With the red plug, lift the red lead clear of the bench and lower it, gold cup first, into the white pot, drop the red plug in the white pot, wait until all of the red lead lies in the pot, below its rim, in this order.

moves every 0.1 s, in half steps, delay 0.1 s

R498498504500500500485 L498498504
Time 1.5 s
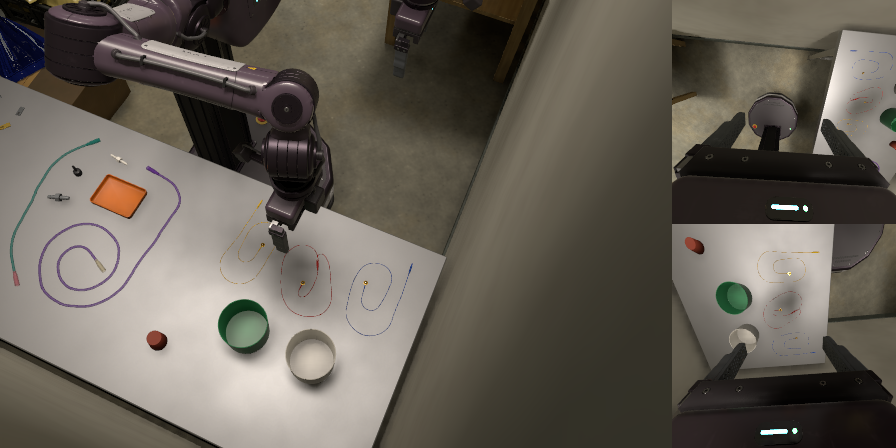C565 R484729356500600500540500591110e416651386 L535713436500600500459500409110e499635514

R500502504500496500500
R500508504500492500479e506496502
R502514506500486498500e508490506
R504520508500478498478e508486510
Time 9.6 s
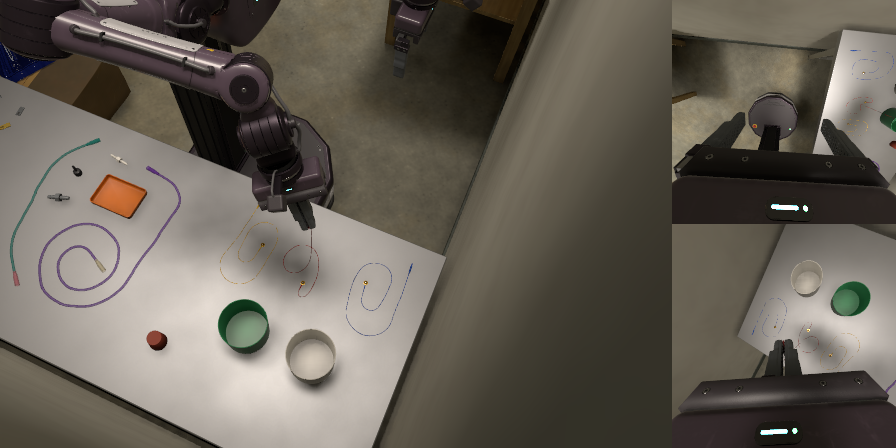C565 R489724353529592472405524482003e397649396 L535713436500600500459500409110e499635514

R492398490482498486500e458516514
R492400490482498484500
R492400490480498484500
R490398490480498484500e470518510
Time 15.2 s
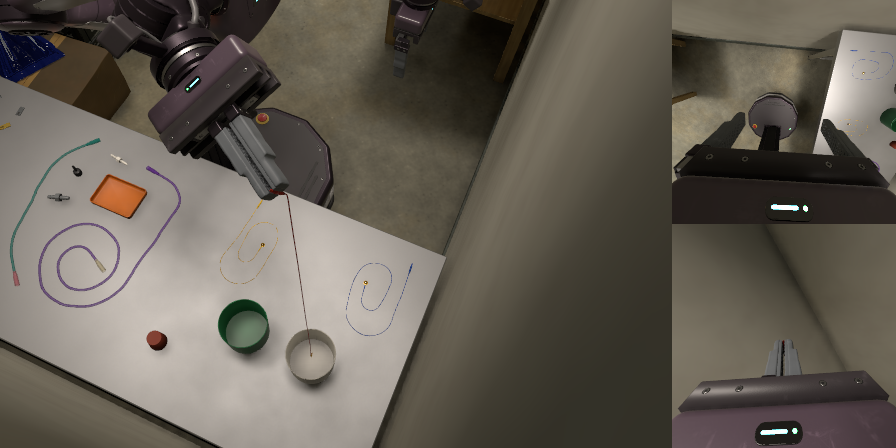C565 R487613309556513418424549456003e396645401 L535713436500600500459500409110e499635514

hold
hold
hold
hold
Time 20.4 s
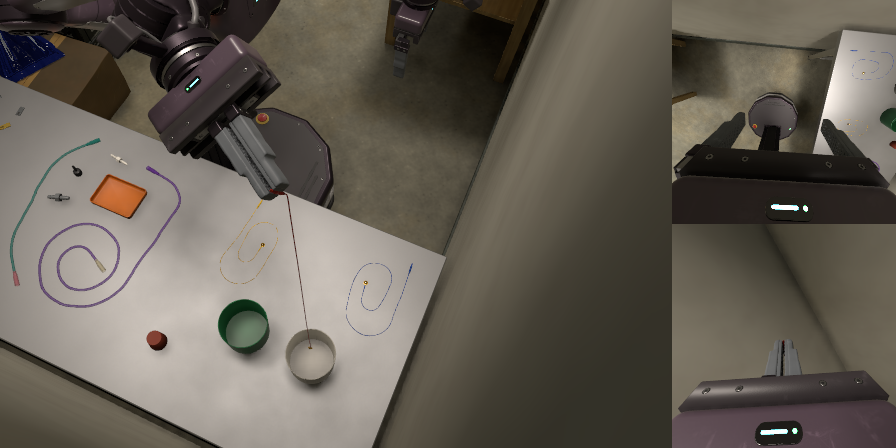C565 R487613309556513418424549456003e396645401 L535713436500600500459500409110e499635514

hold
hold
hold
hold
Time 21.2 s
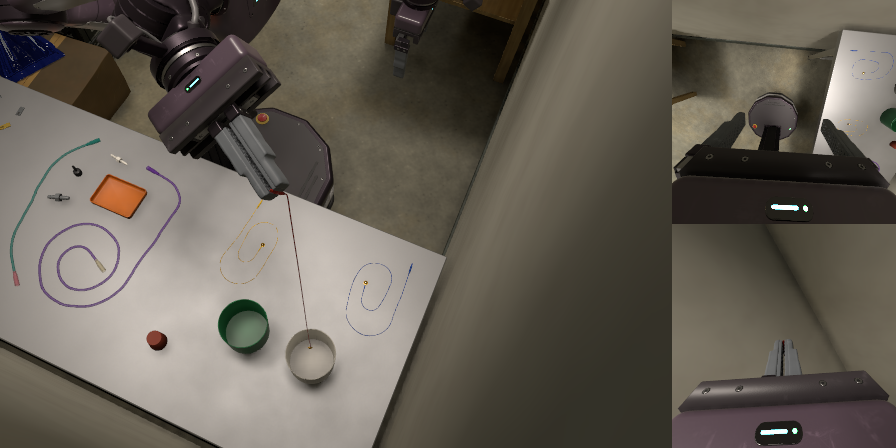C565 R487613309556513418424549456003e396645401 L535713436500600500459500409110e499635514

hold
hold
hold
hold
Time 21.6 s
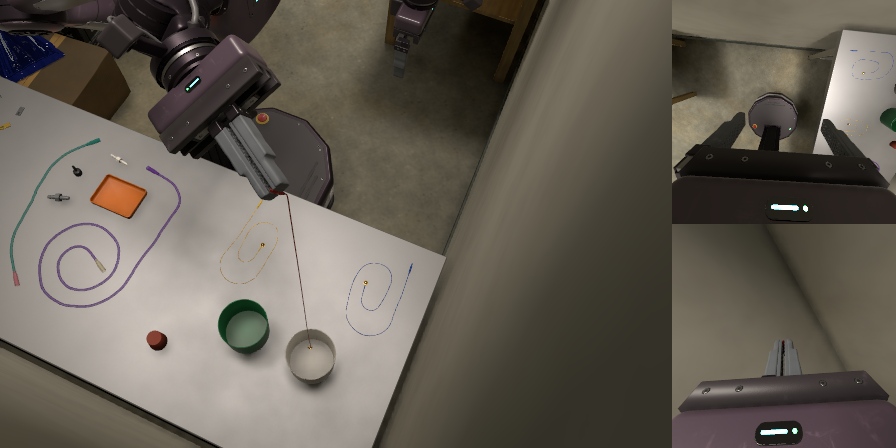C565 R487613309556513418424549456003e396645401 L535713436500600500459500409110e499635514

hold
hold
hold
hold
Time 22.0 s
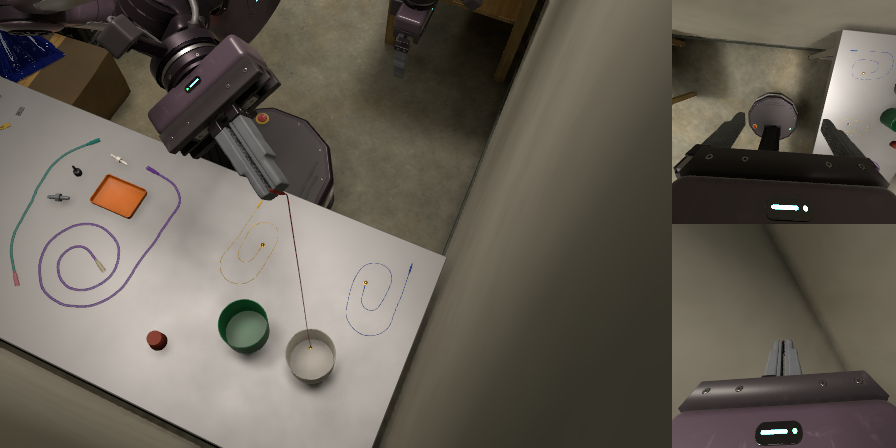C565 R487613309556513418424549456003e396645401 L535713436500600500459500409110e499635514

hold
hold
hold
hold
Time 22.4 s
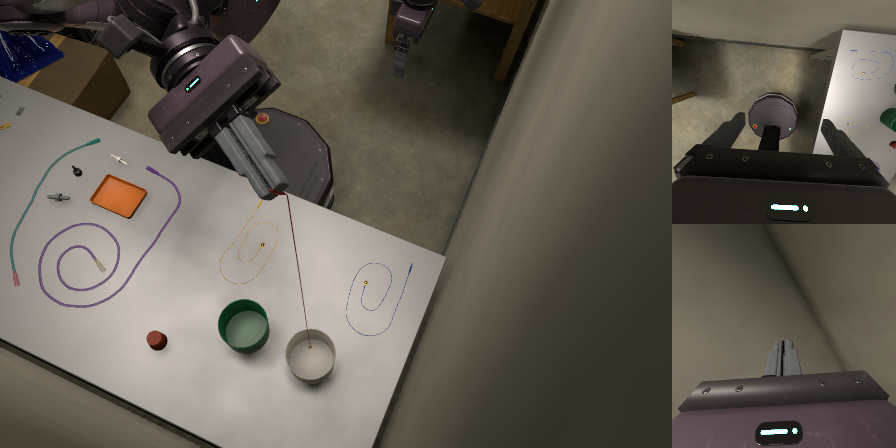C565 R487613309556513418424549456003e396645401 L535713436500600500459500409110e499635514

hold
hold
hold
hold
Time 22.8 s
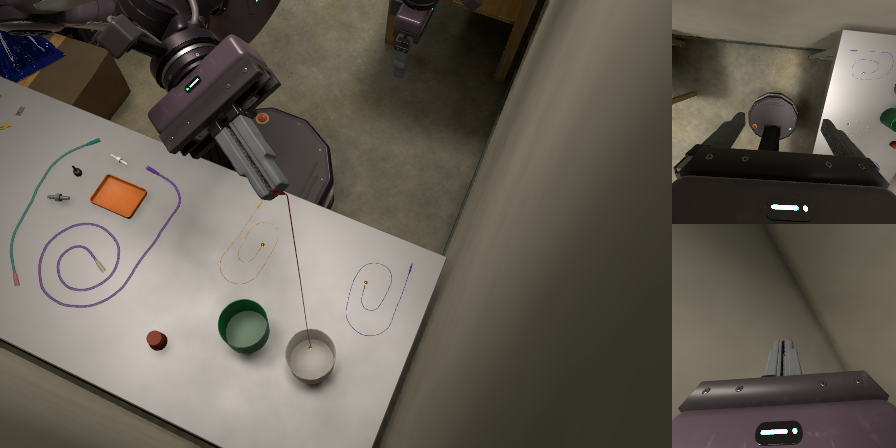C565 R487613309556513418424549456003e396645401 L535713436500600500459500409110e499635514

R498516504502502504500
R500538502506504510500
R500558502510504512500
R500572504512504514500
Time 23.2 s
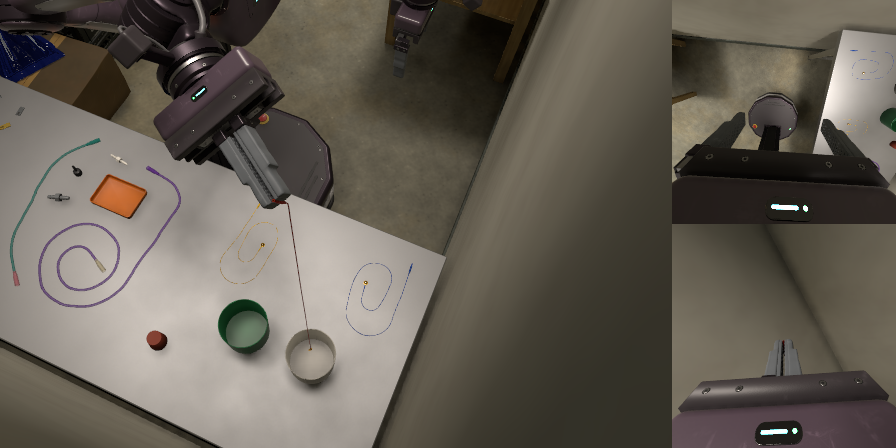C565 R487621309553520417421546460003e396645401 L535713437500600500459500409110e499635514

R500580504512504516500
R500584502514504516500
R502586502514504516500
R502588504514502516500
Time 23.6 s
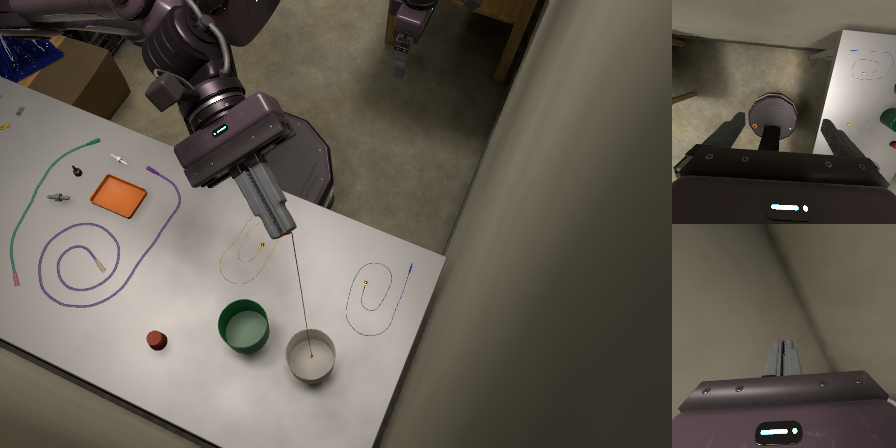C565 R488637309548532418415540466003e395646400 L535713436500600500459500409110e499635514

R500586504512502516500
R500586502512504516500
R500586504514504516500
R500584504512502516500
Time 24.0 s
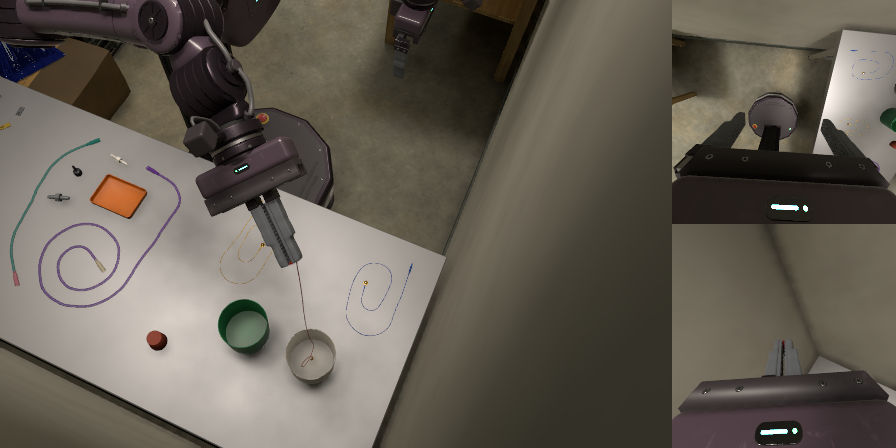C565 R488660308540547421409531472003e397648397 L535713436500600500459500409110e499635514

R500586502512502516500
R500584502512502514500
R500586504512502514500
R500586504510502514500
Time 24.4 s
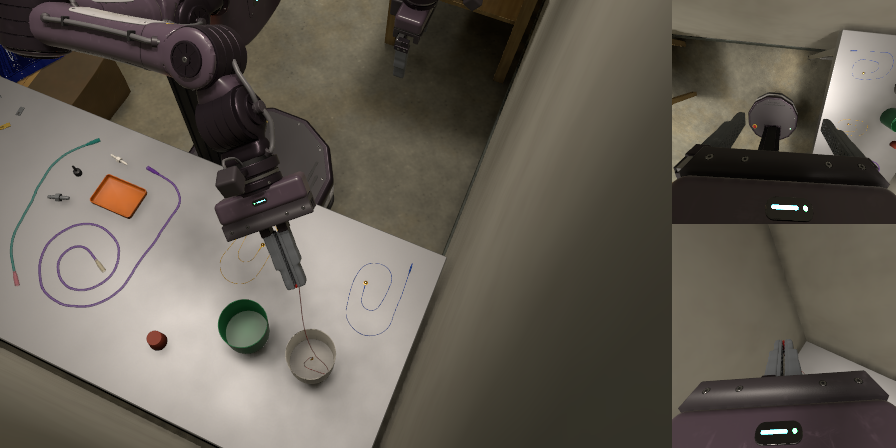C565 R489679308533558425406522476003e400649394 L535713436500600500459500409110e499635514

R500586504510502512500
R498584504510502512500
R498584504510502512500
R500586504510500512500
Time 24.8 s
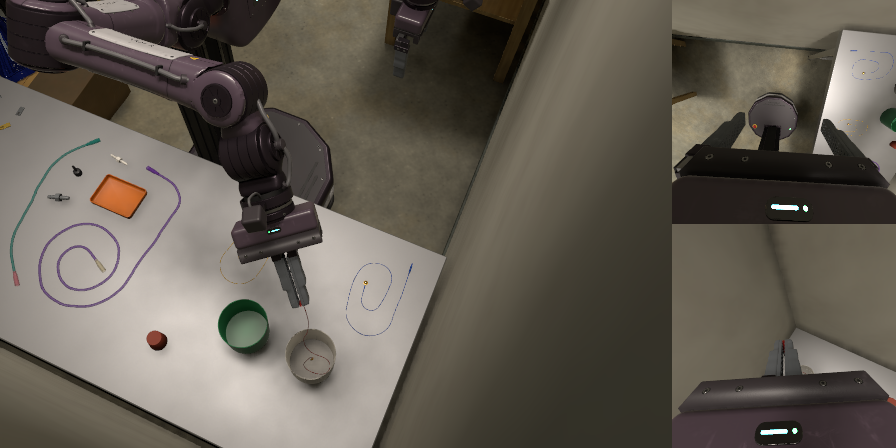C565 R489699308526566430403515479003e404651390 L535713436500600500459500409110e499635514

R500586504510500510500
R498586504510500510500
R498584504508500510500
R500584504508500508500
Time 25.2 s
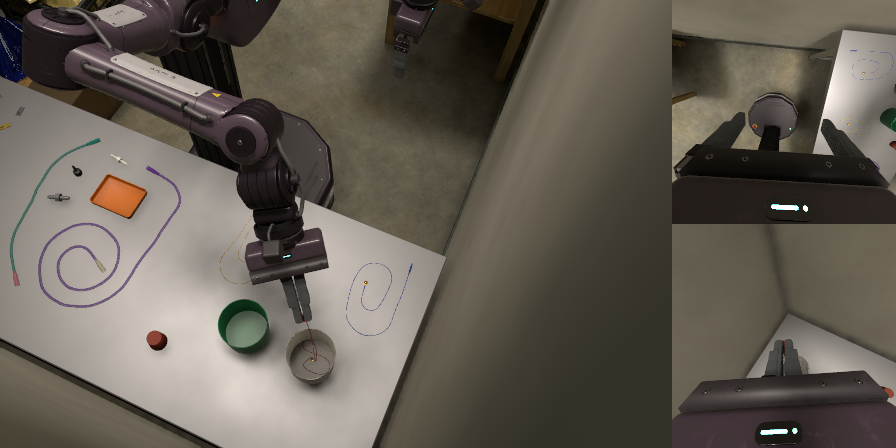C565 R489718308520573435402508480003e408655385 L535713436500600500459500409110e499635514

R500584504508500508500
R498584502506498506500
R498586504506498506500
R498586504506498506500
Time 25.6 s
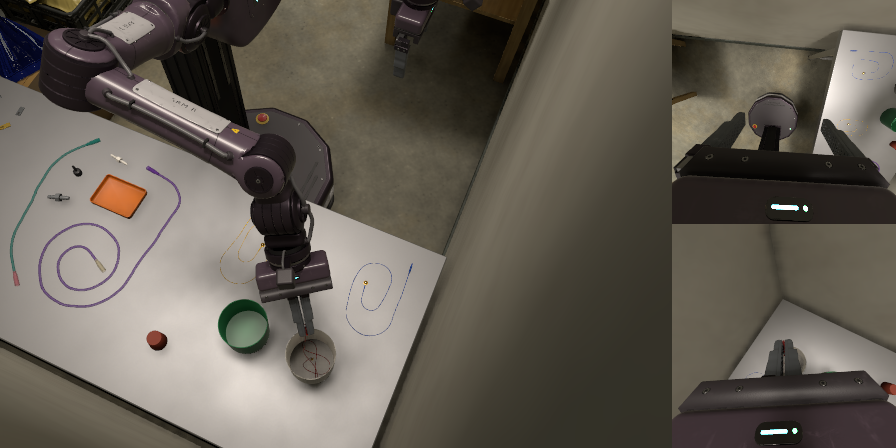C565 R489738308516578439402504479003e413660380 L535713436500600500459500409110e499635514

R498584504506498504500
R500584504506498502500
R500584504506498502500
R498584504504498502500
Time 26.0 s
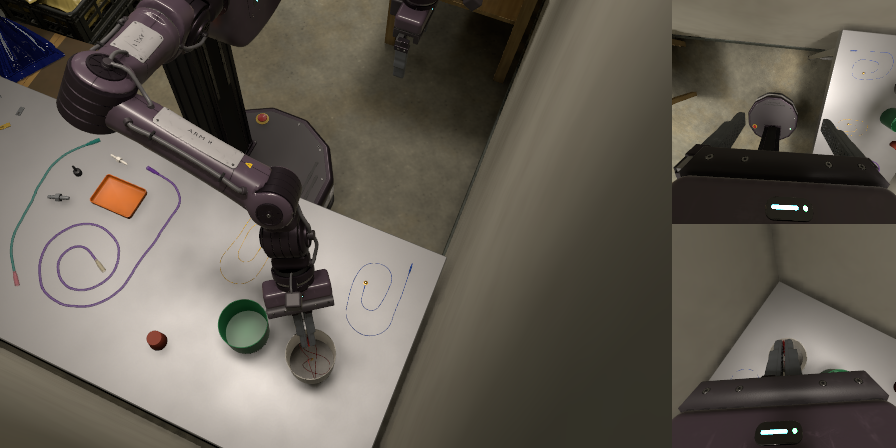C565 R489758308514581443402502478003e418667376 L535713436500600500459500409110e499635514

R498584504504496500500
R498582504504496498500
R498574504502496498500
R498564506502496498500
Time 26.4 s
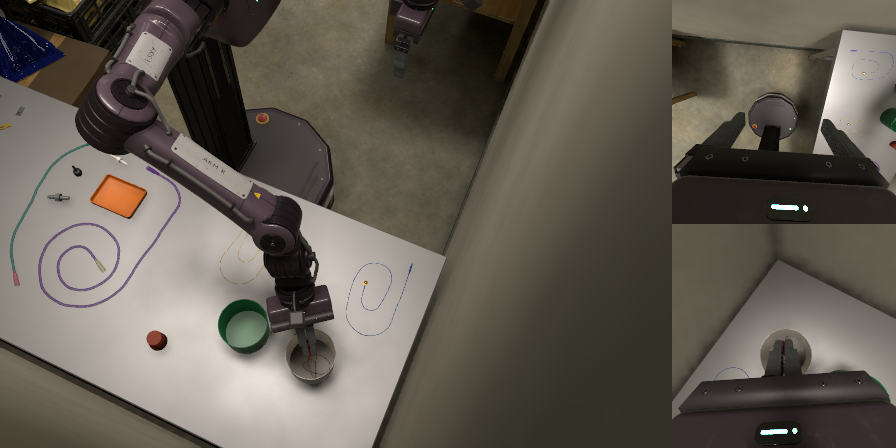C565 R489776309515583446403502476003e423674372 L535713436500600500459500409110e499635514

R500552504
R498542504502498498500
R498530504
R498520504500498498500
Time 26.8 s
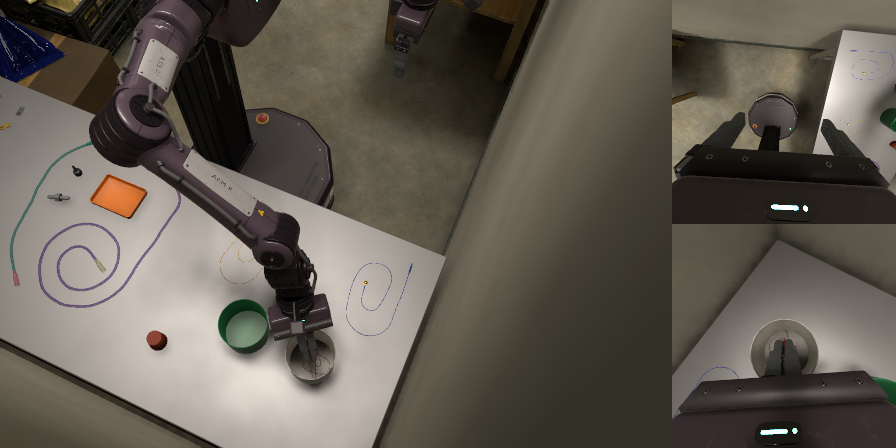C565 R489787309517583447403504474003e425679371 L536713436500600500459500409110e499635514

R498508504
R498500504
hold
hold
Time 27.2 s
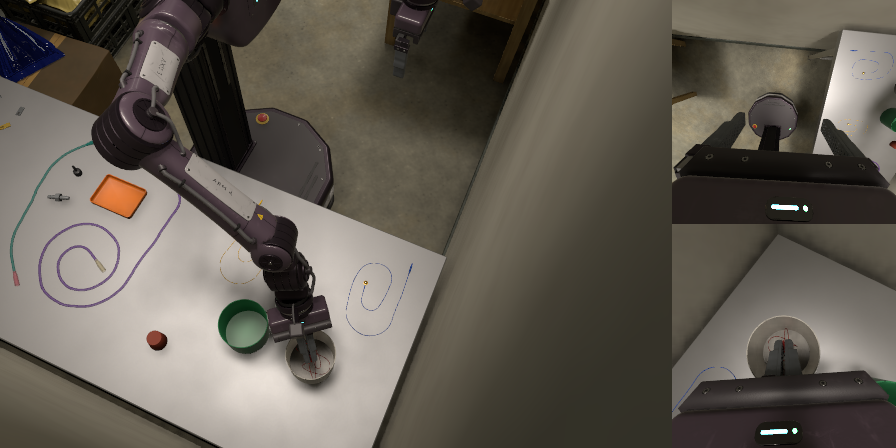C565 R489788309518583447404504474003e426679371 L535713436500600500459500409110e499635514

hold
R498496502500500500523
hold
hold
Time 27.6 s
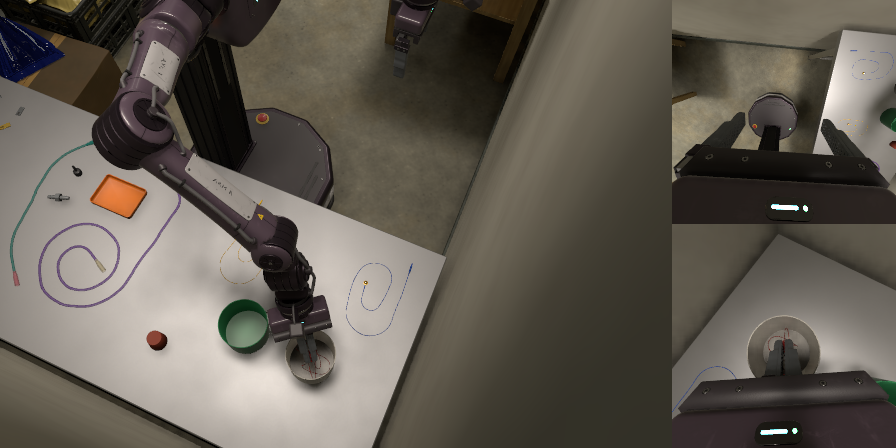C565 R489788309518583447404504474003e426679371 L536713436500600500459500409110e499635514

hold
hold
hold
R498496504
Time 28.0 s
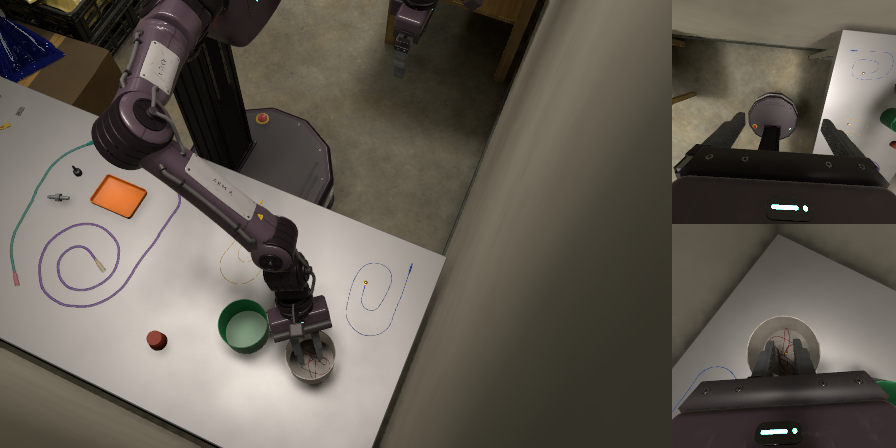C565 R489788309518583447404504474026e426679371 L535713436500600500459500409110e499635514

R498486504502500502500
R498472506504500502500
R496452508506500502500
R494440512510500504512
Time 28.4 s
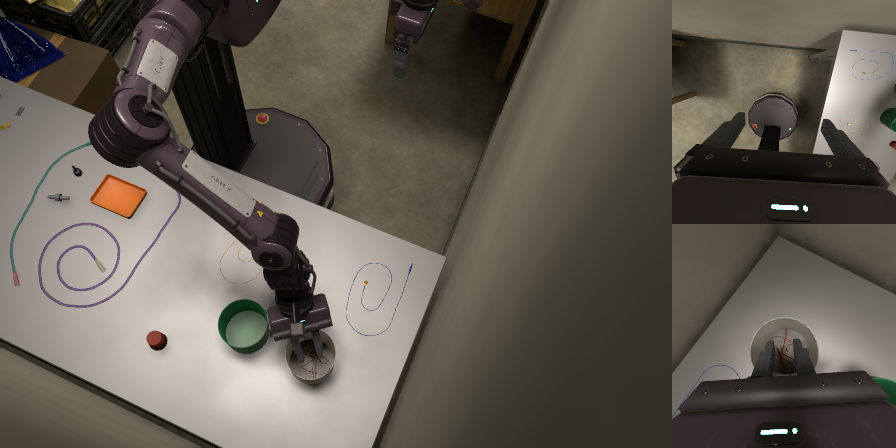C565 R489783310517585450404504474026e423677371 L536713436500600500459500409110e499635514

R494428514512500506500
R492424516512500506523
R492424516512500506500
R492430516512500506526
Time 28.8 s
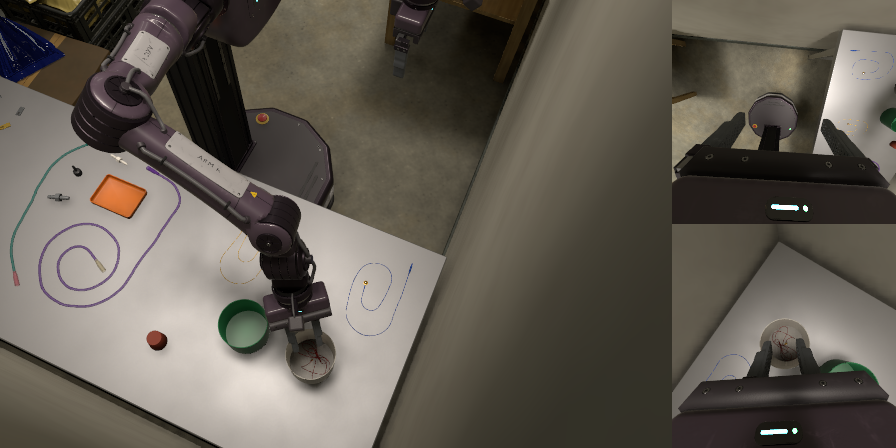C565 R488767312513590458404502474048e419670374 L535713437500600500459500409110e499635514

R492442516510502506500
R494454514508502504500e510474510
R496472510
hold
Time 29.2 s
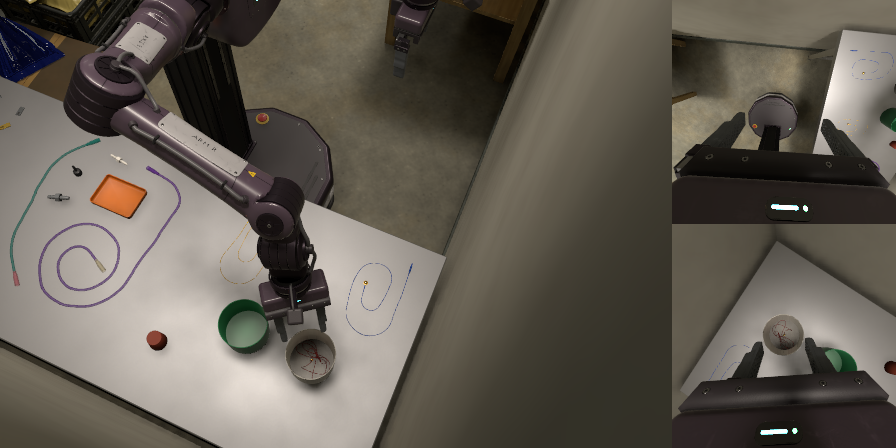C565 R487757315511592463403501475060e419665376 L536713436500600500459500409110e499635514

hold
hold
hold
hold
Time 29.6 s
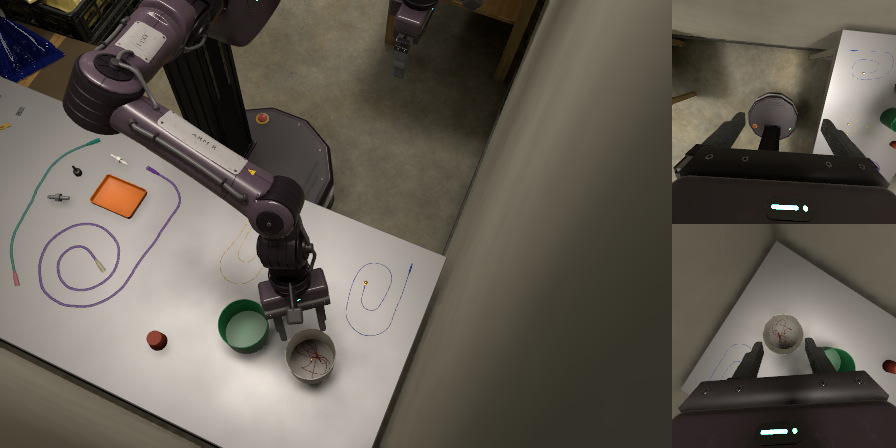C565 R486758315510592463403501475060e419665376 L535713436500600500459500409110e499635514

hold
hold
hold
hold
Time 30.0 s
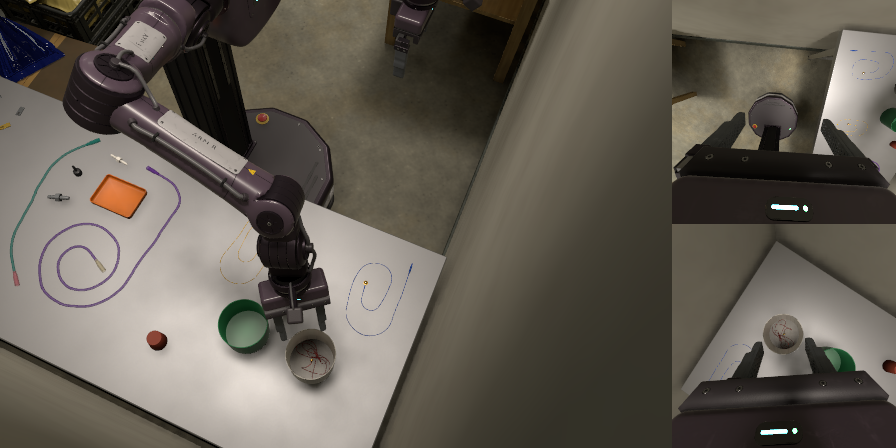C565 R486758315510592463403501475060e419665376 L535713436500600500459500409110e499635514

hold
hold
hold
hold
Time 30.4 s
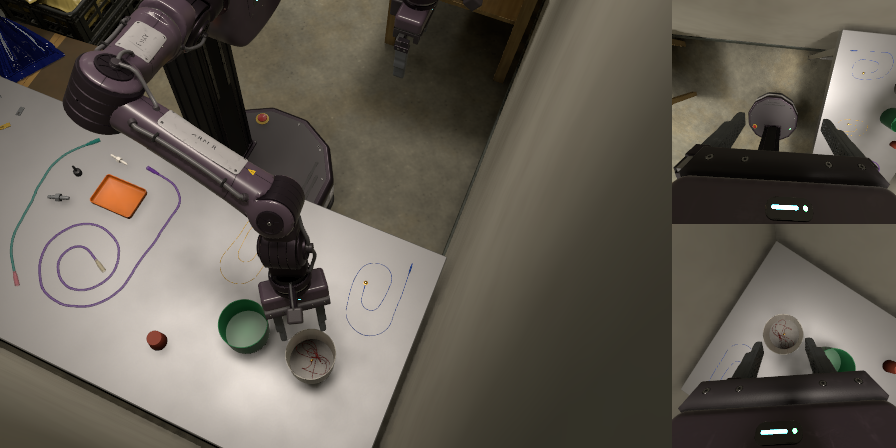C565 R486758315510592463403501475060e419665376 L535713436500600500459500409110e499635514

hold
hold
hold
hold
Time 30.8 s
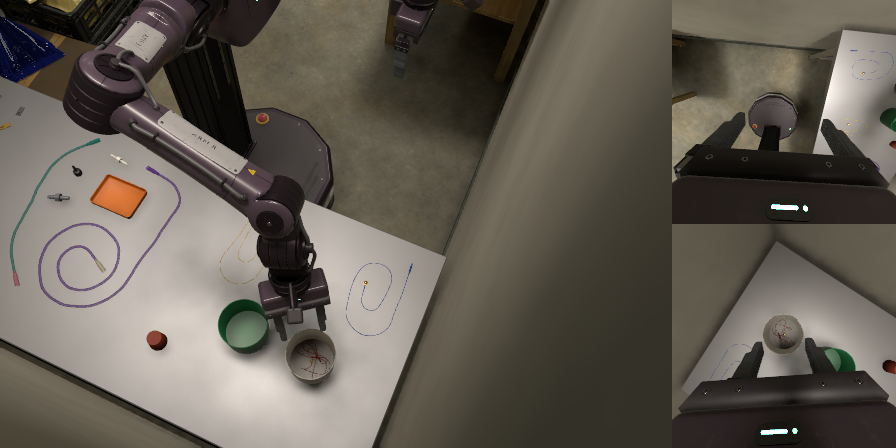C565 R486758315510592463403501475060e419665376 L535713436500600500459500409110e499635514

hold
hold
hold
hold
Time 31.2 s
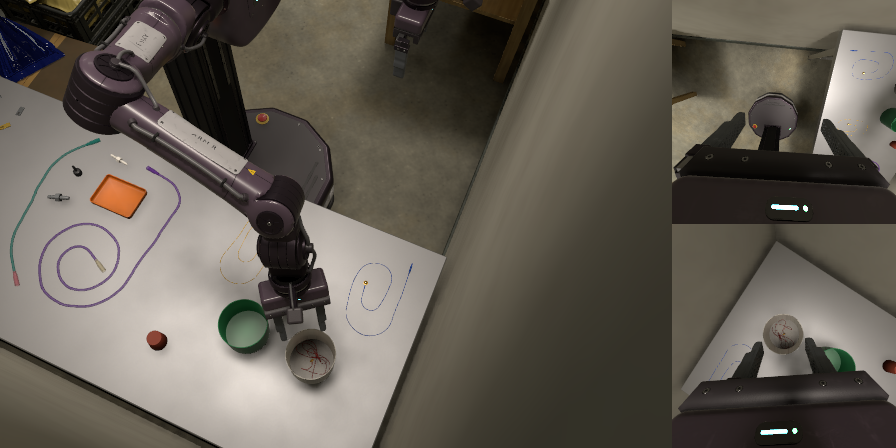C565 R486758315510592463403501475060e419665376 L535713436500600500459500409110e499635514

hold
hold
hold
hold
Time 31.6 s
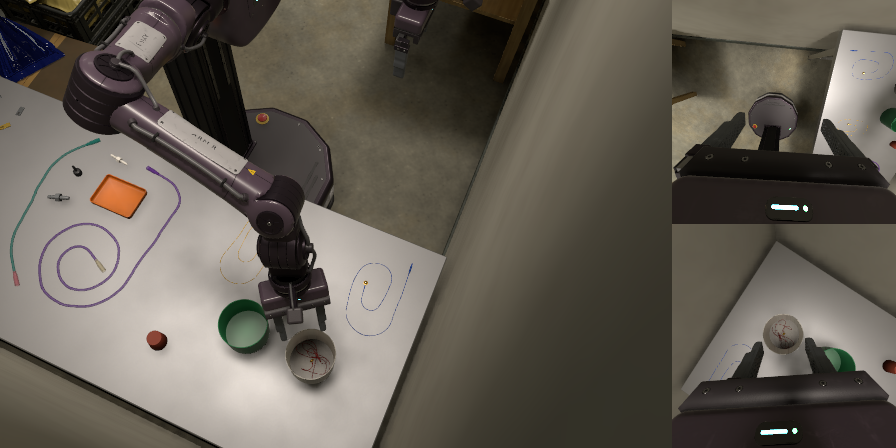C565 R486758315510592463403501475060e419665376 L535713436500600500459500409110e499635514

hold
hold
hold
hold
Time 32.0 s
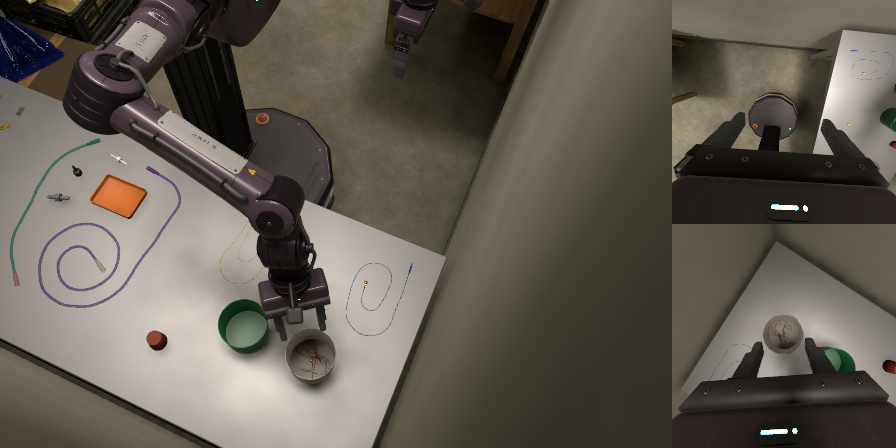C565 R486758315510592463403501475060e419665376 L535713436500600500459500409110e499635514

hold
hold
hold
hold
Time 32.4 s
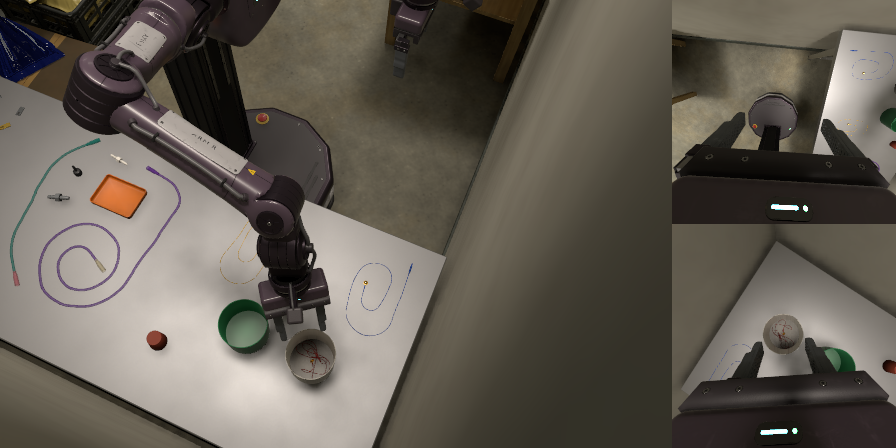C565 R486758315510592463403501475060e419665376 L535713436500600500459500409110e499635514

hold
hold
hold
hold
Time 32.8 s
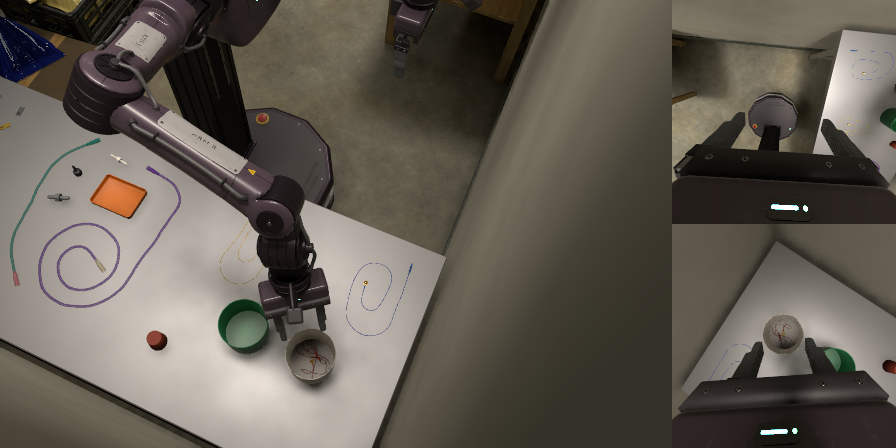C565 R486758315510592463403501475060e419665376 L535713436500600500459500409110e499635514

hold
hold
hold
hold
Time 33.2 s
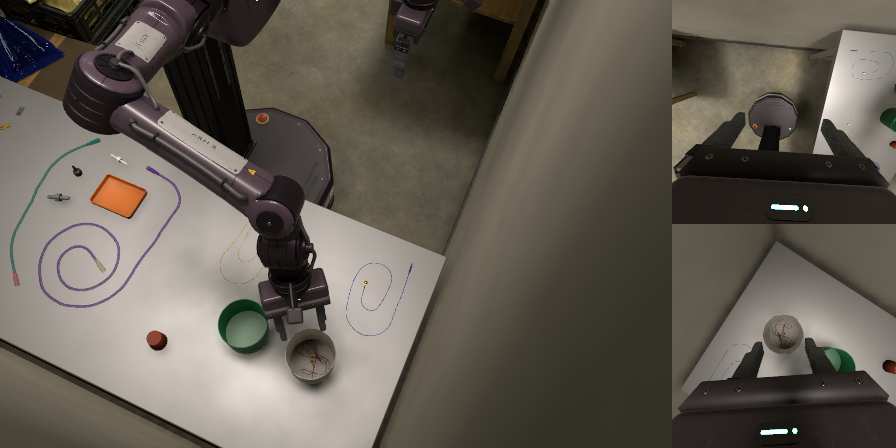C565 R486758315510592463403501475060e419665376 L535713436500600500459500409110e499635514

hold
hold
hold
hold
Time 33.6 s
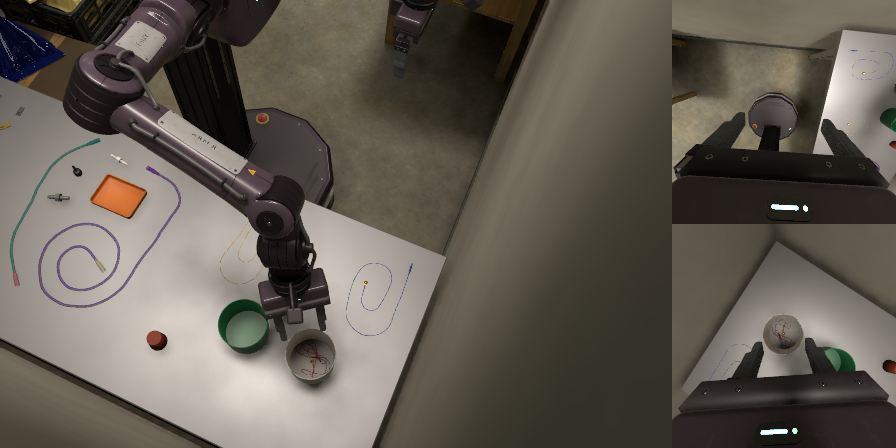C565 R486758315510592463403501475060e419665376 L535713436500600500459500409110e499635514

hold
hold
hold
hold
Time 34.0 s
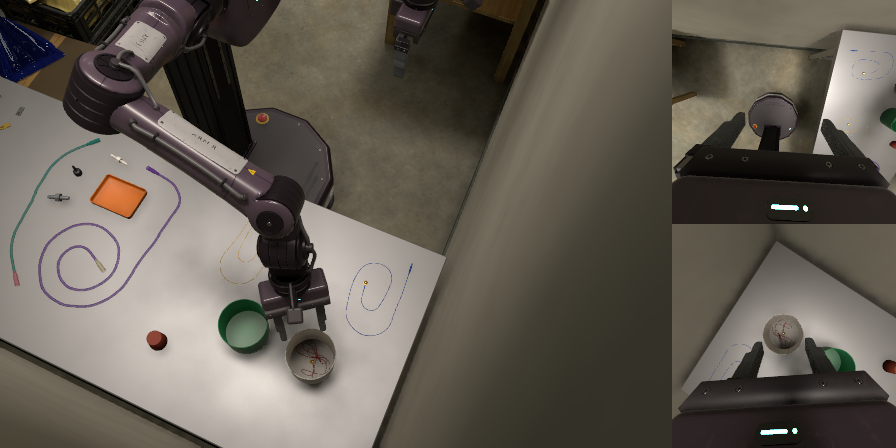C565 R486758315510592463403501475060e419665376 L535713436500600500459500409110e499635514

hold
hold
hold
hold
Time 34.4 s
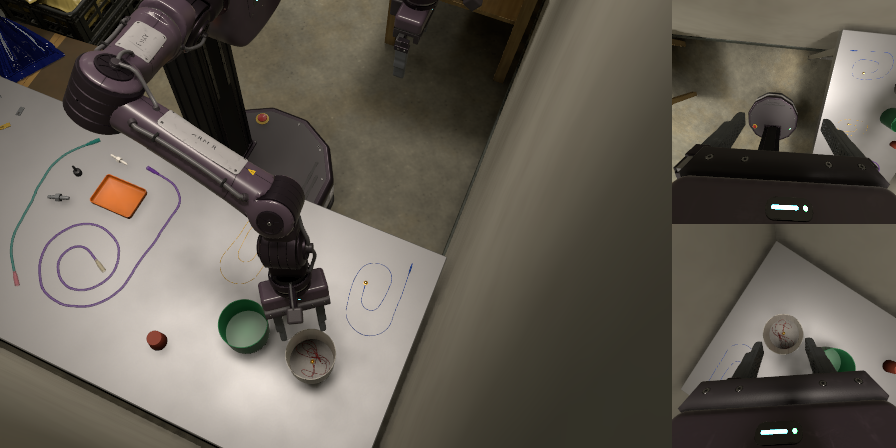C565 R486758315510592463403501475060e419665376 L535713436500600500459500409110e499635514

hold
hold
hold
hold
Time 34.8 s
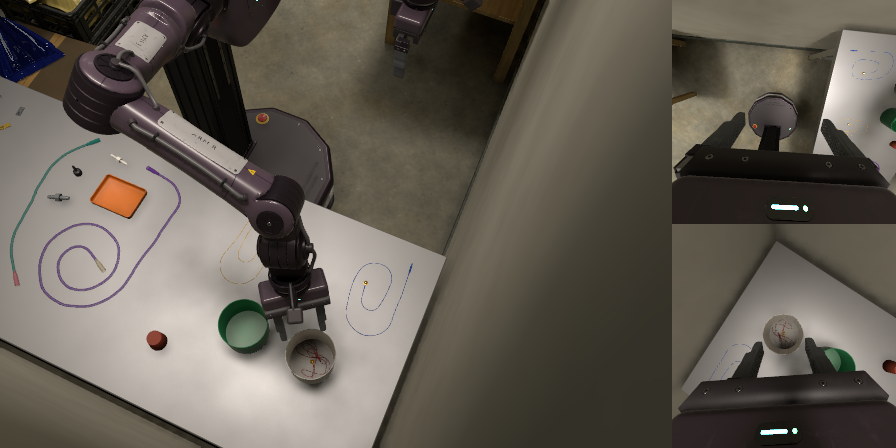C565 R486758315510592463403501475060e419665376 L535713436500600500459500409110e499635514

hold
hold
hold
hold
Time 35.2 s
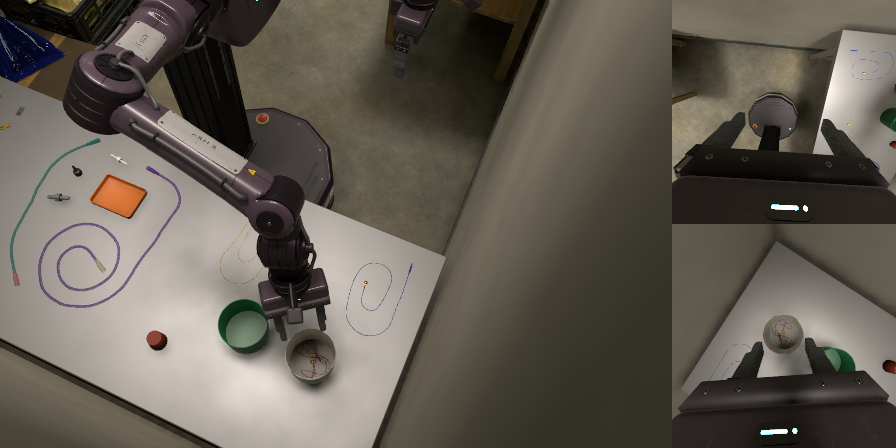C565 R486758315510592463403501475060e419665376 L535713436500600500459500409110e499635514

hold
hold
hold
hold
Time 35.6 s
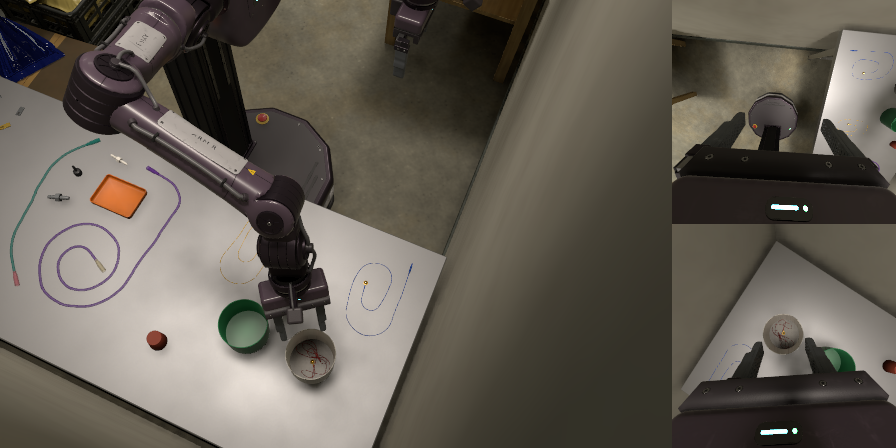C565 R486758315510592463403501475060e419665376 L535713436500600500459500409110e499635514

hold
hold
hold
hold
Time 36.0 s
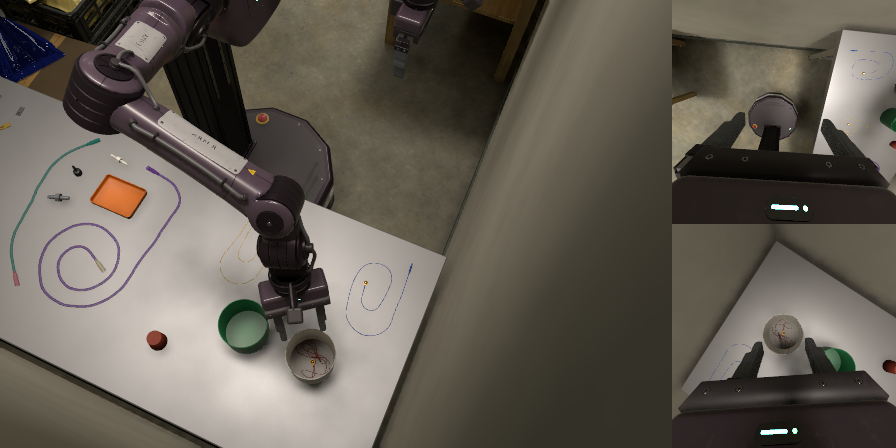C565 R486758315510592463403501475060e419665376 L535713436500600500459500409110e499635514

hold
hold
hold
hold
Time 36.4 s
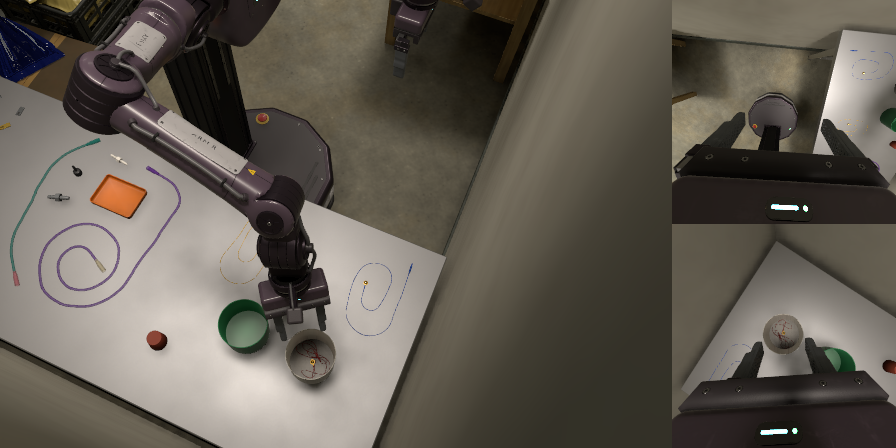C565 R486758315510592463403501475060e419665376 L535713436500600500459500409110e499635514

hold
hold
hold
hold
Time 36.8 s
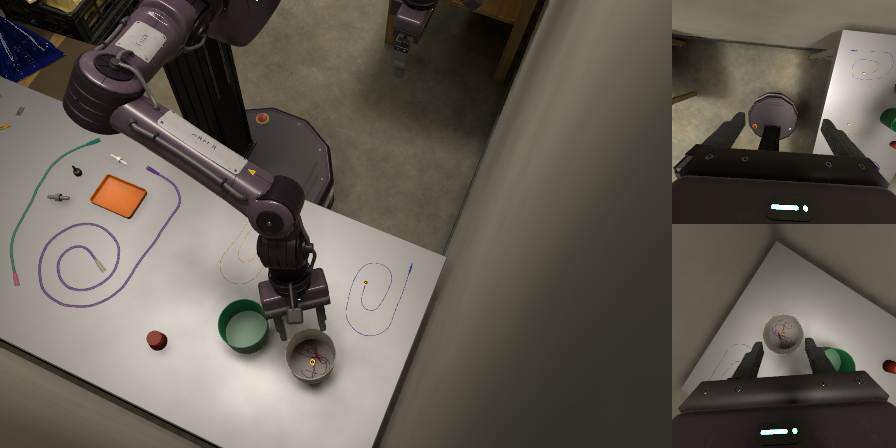C565 R486758315510592463403501475060e419665376 L535713436500600500459500409110e499635514

hold
hold
hold
hold
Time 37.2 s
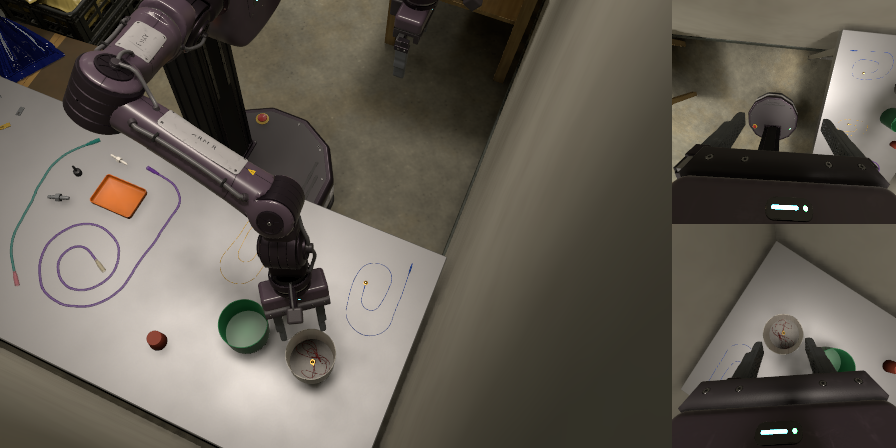C565 R486758315510592463403501475060e419665376 L535713436500600500459500409110e499635514

hold
hold
hold
hold
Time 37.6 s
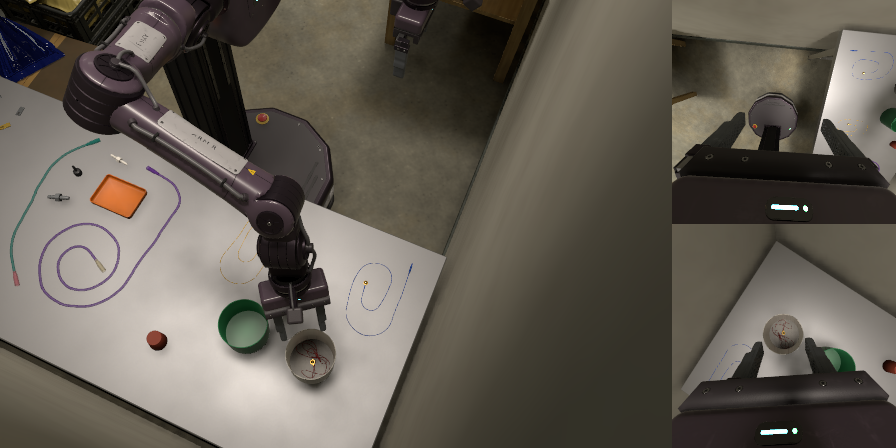C565 R486758315510592463403501475060e419665376 L535713436500600500459500409110e499635514

hold
hold
hold
hold
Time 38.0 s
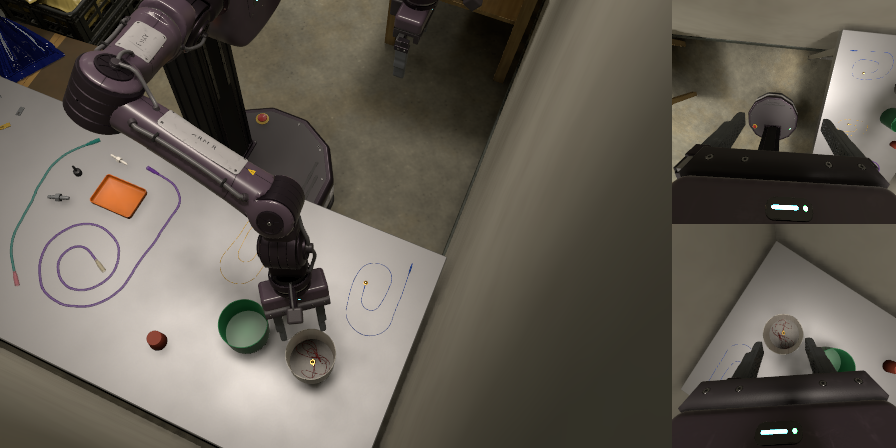C565 R486758315510592463403501475060e419665376 L535713436500600500459500409110e499635514

done
